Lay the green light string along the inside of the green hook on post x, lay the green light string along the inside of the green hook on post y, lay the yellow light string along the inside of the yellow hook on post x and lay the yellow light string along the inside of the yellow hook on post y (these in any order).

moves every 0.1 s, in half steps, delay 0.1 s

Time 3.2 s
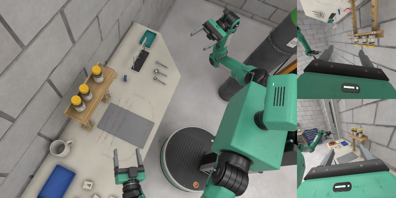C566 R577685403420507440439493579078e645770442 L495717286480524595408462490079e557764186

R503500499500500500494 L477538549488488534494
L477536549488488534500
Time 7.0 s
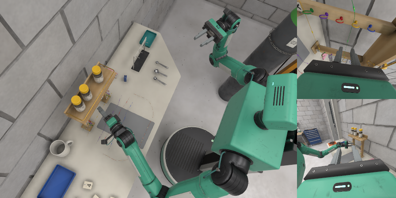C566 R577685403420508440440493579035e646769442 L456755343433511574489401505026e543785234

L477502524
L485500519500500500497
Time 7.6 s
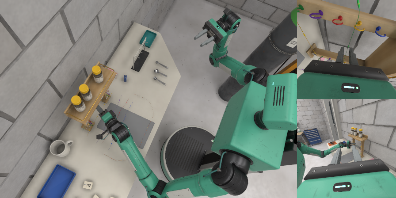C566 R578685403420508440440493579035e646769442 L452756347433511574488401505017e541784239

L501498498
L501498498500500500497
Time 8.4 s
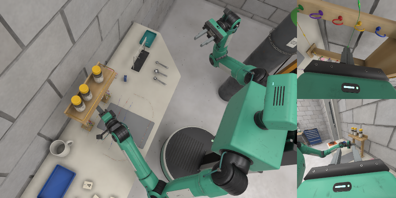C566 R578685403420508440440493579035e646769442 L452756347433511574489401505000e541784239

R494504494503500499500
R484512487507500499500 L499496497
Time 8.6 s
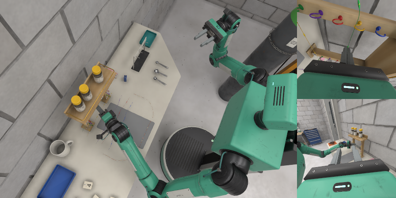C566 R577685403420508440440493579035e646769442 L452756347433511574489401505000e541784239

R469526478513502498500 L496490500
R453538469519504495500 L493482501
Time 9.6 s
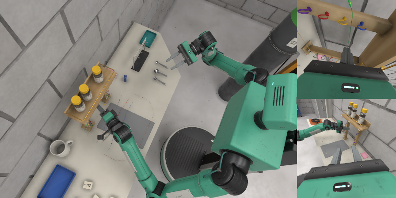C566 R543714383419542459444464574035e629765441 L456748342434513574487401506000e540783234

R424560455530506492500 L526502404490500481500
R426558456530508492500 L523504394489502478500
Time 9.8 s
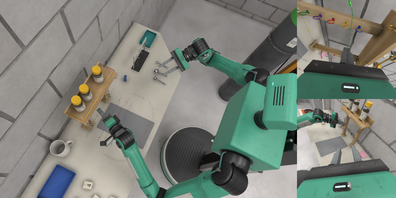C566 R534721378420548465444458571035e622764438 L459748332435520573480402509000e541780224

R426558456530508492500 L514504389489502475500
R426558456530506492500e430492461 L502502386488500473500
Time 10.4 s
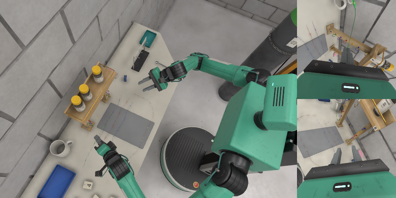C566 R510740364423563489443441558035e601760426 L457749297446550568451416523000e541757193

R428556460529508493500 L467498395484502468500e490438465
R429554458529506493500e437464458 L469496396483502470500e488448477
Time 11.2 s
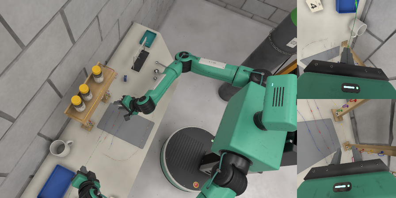C566 R478765346432569525440428534035e572732407 L447749266467574558428440535000e538741186

R466522479514502496500e464454446 L504496500500498500500
R481512489508502498500e479474463
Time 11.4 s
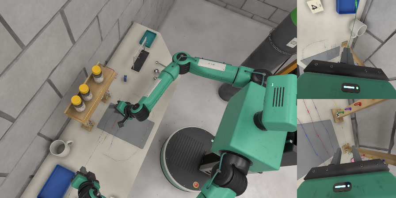C566 R474768344433568530439427530035e569727401 L447749266466574558428440534000e538741186

R492504498e490488481 L503496502500500500500
R498498499
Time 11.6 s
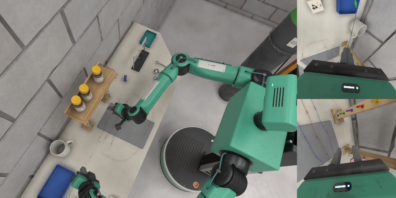C566 R473768343434568532439426529035e568725399 L447749266466574558428440534000e538741186

hold
hold
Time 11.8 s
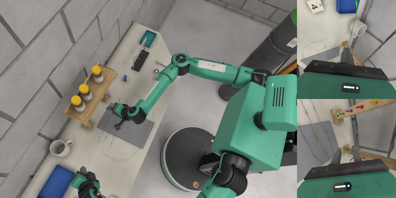C566 R473769343434568531439427530035e567725399 L447749266467574558428440535000e538741186

hold
hold
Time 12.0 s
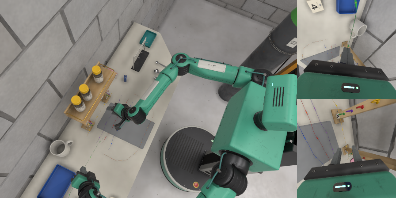C566 R473769343434568531439427530035e567725399 L447749266467574558428440534000e538741186

R503498502 L503498502
R503498504 L504498505
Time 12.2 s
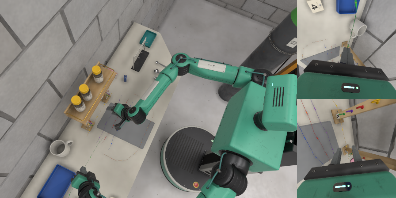C566 R473769343434568531439427530035e567725399 L447749266466574558428440534000e538741186

hold
R503498502
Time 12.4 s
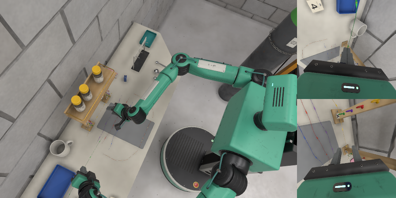C566 R473769344434568531439427530035e567725399 L447749266466574558428440534000e538741186

hold
hold
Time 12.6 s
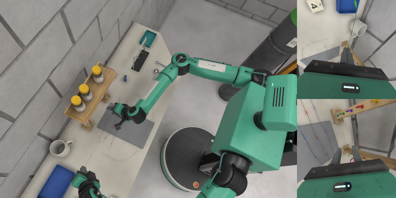C566 R473769344434568531439427530035e568725399 L447749266466574558428440534000e538741186

hold
hold
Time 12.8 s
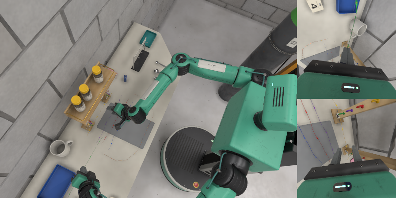C566 R473769344434568531439427530035e568725399 L447749266466574558428440534000e538741186

hold
R497506505500500500497
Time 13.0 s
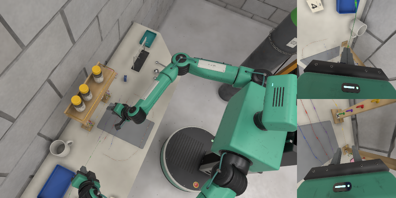C566 R473769344434568531439427530035e568725399 L447749266466574558428440534000e538741186

R490516510
R476534519501498498497e496508486
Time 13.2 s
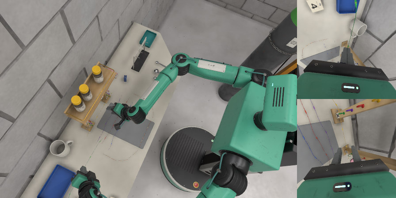C566 R471771344434568531439427530032e568726399 L447749266466574558428440534000e538741186

R464548523e494496483
R459552528500498500497e495502481
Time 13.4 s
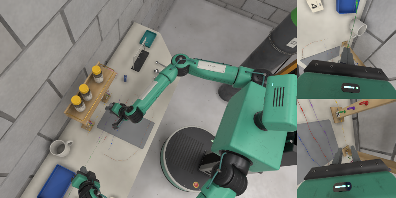C566 R467776347434568531438427529029e567726398 L447749266466574558428440534000e538741186

R463548525e495514476
R469542522500500500497 L504496500
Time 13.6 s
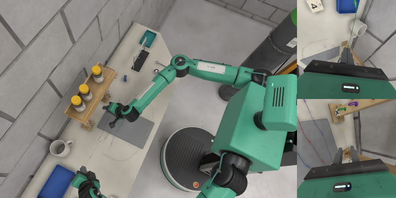C566 R464780349434568531438427528026e567726397 L447749266466574558428440534000e538741186

R474532518
R480524512499500502497
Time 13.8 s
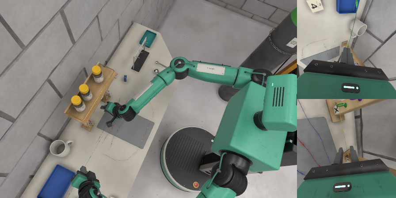C566 R459786352434569531438427529023e566729393 L447749266466574558428440534000e538741186

R485516510
R494506506500500500497
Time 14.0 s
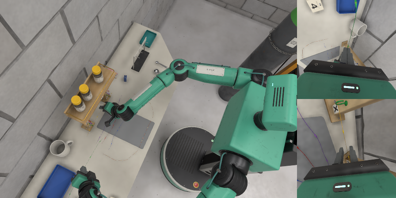C566 R457788353434568531438427529020e566730392 L447749266466574558428440534000e538741186

hold
hold
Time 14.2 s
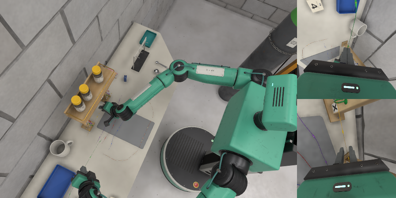C566 R457788353434569531438427529017e566730391 L447749266466574558428440534000e538741186

R502498501500498500497
R502498501
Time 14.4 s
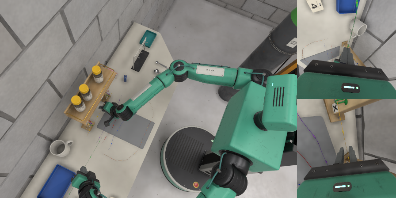C566 R457788353434569531438427528014e566730391 L447749266466574558428440534000e538741186

R503498502500500500497
hold
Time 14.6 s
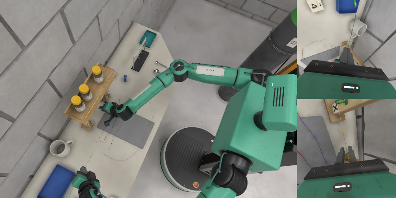C566 R457788353434569531437427528011e566730392 L447749266466574558428440534000e538741186

R503496502499500502497
hold
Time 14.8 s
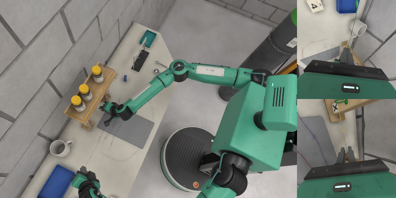C566 R457788353434568531438427528006e566730392 L447749266466574558428440534000e538741186

R503498499500500500497
R503498499
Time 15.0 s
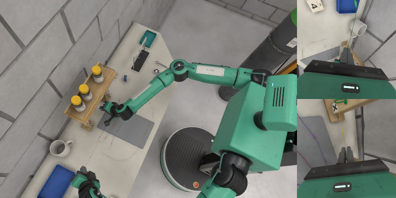C566 R457788353434568531438427529000e566730392 L447749266466574558428440534000e538741186

hold
hold
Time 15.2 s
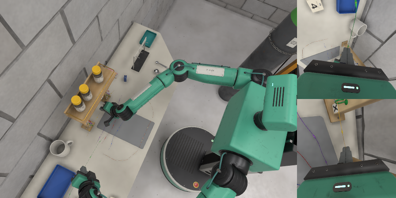C566 R457788353434569531438427528000e566730392 L447749266466574558428440534000e538741186

R503496502
R498490503
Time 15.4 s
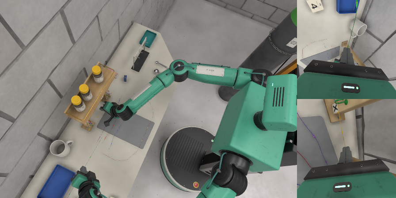C566 R457788353434569531438427528000e566730392 L447749266466574558428440534000e538741186

R494482503
R491474504
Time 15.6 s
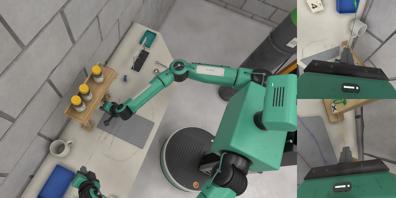C566 R456787353434569531438427528000e566729391 L447749266466574558428440534000e538741186

R493470505
R498468503
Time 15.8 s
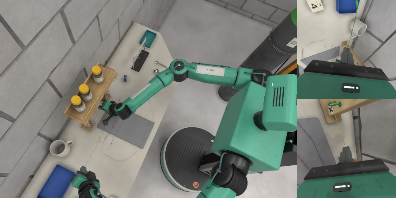C566 R455784354434568531438427528000e565728391 L447749266466574558428440534000e538741186

R507470499
R525478491
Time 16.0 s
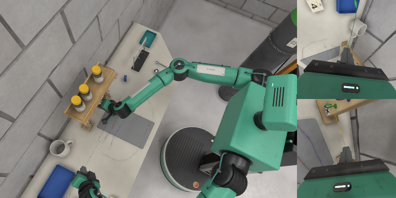C566 R455781353434569531438427528000e565726392 L447749266466574558428440534000e538741186

R542488482501500503500
R548484479504500509500
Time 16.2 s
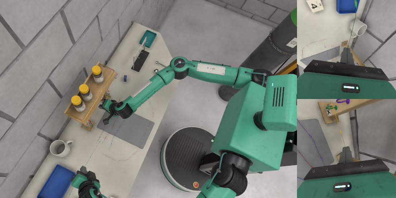C566 R459780352433568531438427528000e566726395 L447749266467574558428440534000e538741186

R547474478507500516500e504484521
R543460480511500525500e497456514
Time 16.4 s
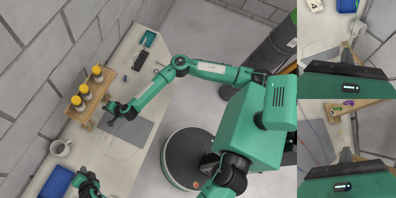C566 R464777349430563532442423526000e567724398 L447749266467574558428440534000e538741186

R538450482515502531500e492436502
R526440487515500534500e490434492
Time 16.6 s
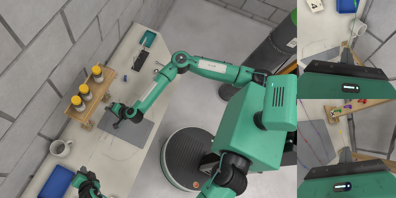C566 R468772347423553536452415522000e566717399 L447749266467574558428440534000e538741186

R510434494515500534500e492436486
R495428504515500534500e490430474
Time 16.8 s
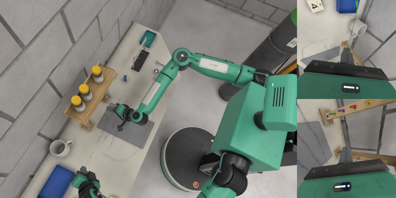C566 R469765347417541538463409517000e565710398 L447749266466574558428440534000e538741186

R486426508516500532500e488430464
R482428511514502528500e493434464
